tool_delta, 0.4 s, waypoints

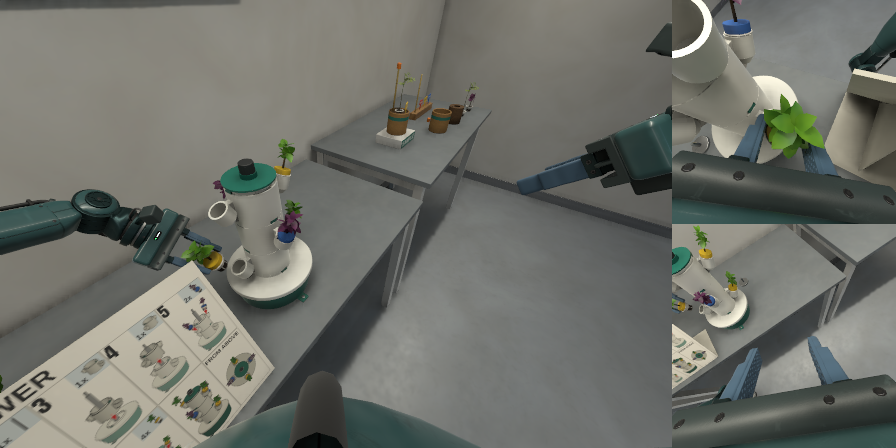R 276 183 303, -35 74 57, 86 1 51, 58. L -271 427 375, 73 68 8, -27 39 -88, 41. Base. Camera 626, 0 66 75, 100 0 0

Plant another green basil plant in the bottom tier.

R500500500 L500487527499501505490 B500500500
